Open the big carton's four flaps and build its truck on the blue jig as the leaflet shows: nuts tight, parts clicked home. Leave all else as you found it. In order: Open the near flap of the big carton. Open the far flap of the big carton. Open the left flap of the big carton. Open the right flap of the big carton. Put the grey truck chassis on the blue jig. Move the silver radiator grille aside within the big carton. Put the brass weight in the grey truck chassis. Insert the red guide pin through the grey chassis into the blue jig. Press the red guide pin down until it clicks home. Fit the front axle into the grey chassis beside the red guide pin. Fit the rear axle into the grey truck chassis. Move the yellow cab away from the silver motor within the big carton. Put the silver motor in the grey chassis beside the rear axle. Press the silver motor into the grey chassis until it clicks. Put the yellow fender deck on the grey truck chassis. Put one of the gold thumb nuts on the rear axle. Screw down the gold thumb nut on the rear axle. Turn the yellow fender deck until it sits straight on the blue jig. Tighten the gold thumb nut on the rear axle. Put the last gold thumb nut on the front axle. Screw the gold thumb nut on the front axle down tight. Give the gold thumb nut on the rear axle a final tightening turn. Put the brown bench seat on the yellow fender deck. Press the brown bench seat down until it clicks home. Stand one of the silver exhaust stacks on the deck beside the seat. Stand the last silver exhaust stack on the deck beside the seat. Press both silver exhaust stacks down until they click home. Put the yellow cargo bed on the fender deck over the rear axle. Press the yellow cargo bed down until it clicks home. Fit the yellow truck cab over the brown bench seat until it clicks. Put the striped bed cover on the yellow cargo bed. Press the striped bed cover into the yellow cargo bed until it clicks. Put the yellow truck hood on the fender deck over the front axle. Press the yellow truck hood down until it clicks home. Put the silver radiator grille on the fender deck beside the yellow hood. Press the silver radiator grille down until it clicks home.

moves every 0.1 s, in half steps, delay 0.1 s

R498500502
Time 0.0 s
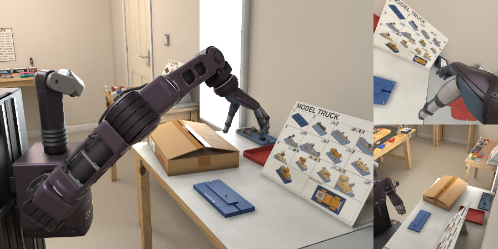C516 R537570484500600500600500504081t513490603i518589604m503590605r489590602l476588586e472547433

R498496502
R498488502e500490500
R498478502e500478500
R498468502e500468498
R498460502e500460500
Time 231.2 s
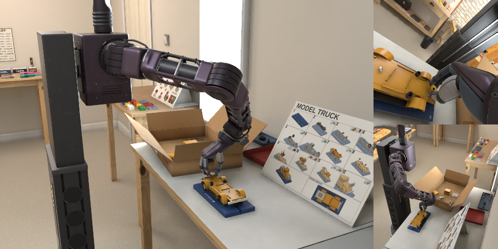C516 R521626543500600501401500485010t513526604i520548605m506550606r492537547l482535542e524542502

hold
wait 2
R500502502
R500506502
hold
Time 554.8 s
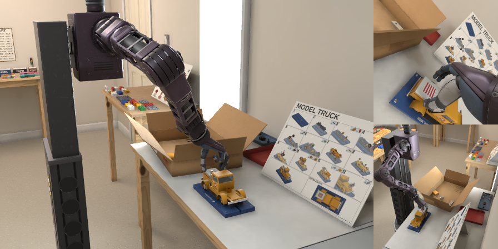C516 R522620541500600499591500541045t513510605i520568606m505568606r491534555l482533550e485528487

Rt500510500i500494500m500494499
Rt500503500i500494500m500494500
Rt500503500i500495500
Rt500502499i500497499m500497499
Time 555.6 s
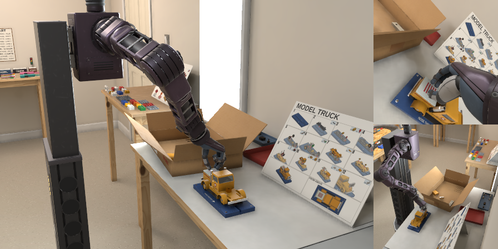C516 R521620541500600500591500541013t513528603i519553605m505553604r492534555l482533549e485528487

R500502502m500503501
R498508500t499494502r500500501l500500501
R498510500500498500500
R498510500
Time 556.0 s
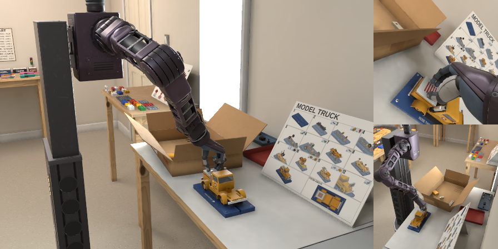C516 R521621541500600500591500541019t513524605i520555606m505555605r492534556l482533550e485529487

R500510500
R500512500e507502505
R500516498
R500518498
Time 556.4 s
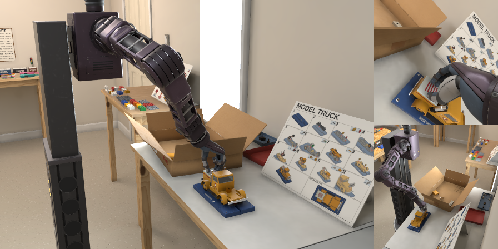C516 R521622541500600500591499542019t513523605i520555605m505555605r492534555l482533550e485529487

R500520498i499501500
hold
hold
Rt500499500
R502514500
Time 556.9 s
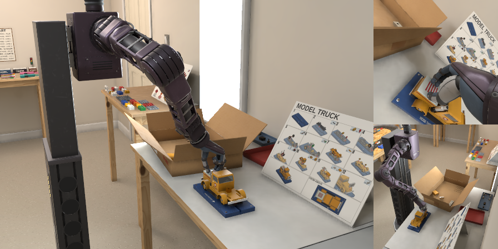C516 R521622541500600501591499542020t512524604i520556605m505556605r492534555l482533550e485529488

R500504500498502500500
R500494502t501499501
R500490502t501502500i500499500m500499500
R501488504t500500501i501500500m500500501
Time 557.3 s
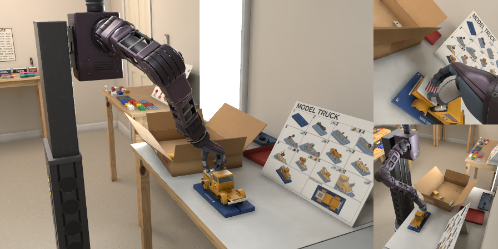C516 R521621541500600500591500541021t513523604i519556605m505556605r492534555l482533550e485529487

Rm500500501
R499496504t500499500m500501500
R500498502
R500498502m500500499
hold
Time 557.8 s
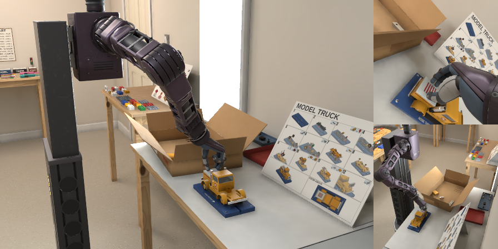C516 R521620541500600500591500541020t513523605i520556605m505556605r492534555l482533550e485528487

hold
R491476516500494500500t500488500i500512500m500512500
R482454534500488500500t500483500i500517500m500517500
R471440554498480500500
R464438569498472502500
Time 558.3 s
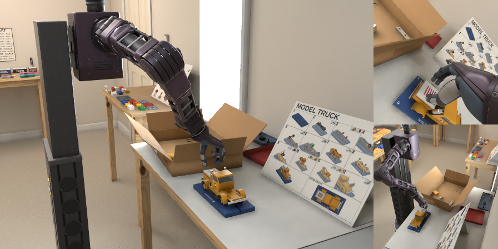C516 R520615544500600500589500545037t513515605i520565606m505565605r492534555l482533550e484526486

R459442578498468502500
R456448583500466502500
R454462583500466502500
R452474586498464502500
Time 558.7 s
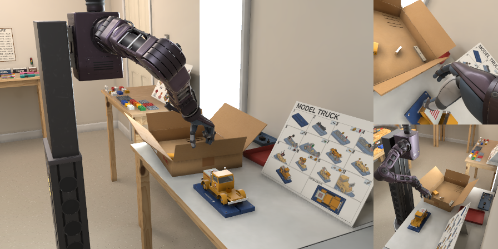C516 R511603560499600499578501563054t513506604i520573605m505573605r492534555l482533550e486525487

R453486588498464500500e548532544
R453498590500464500500
R453510590500464502500
R451522588498464502500
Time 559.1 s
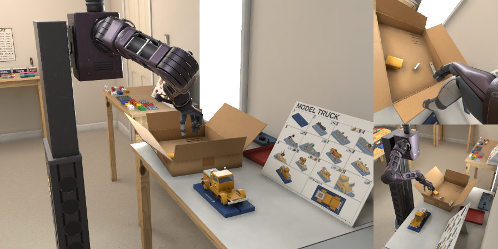C516 R502600577500600498559502581054t513506604i520573605m505573605r492534555l482533550e495532496

R451530588498464500500
R453536588498464500500e540550586
R451538588500464502500e535546593
R454540585500466502500e527542593
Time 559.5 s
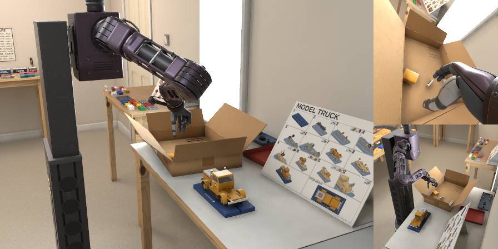C516 R491606595499600496536504593054t513506604i520573605m505573605r492534555l482533550e505544513

R460550572500472500500e514542581
R471560552500478500500
R483562527500488500500
R492556510500496500500
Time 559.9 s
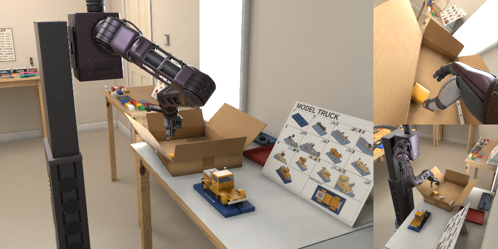C516 R484616610499600496516504599054t513506604i520573605m505573605r492534555l482533550e508552530

R496536503
hold
R500502502
hold
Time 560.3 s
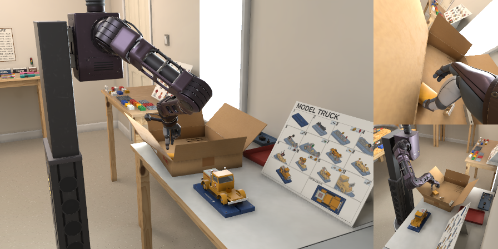C516 R483624611499600496514505599054t513506604i520573605m505573605r492534555l482533550e506556532

hold
R498500500
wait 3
R498508502
R496518503500498500500
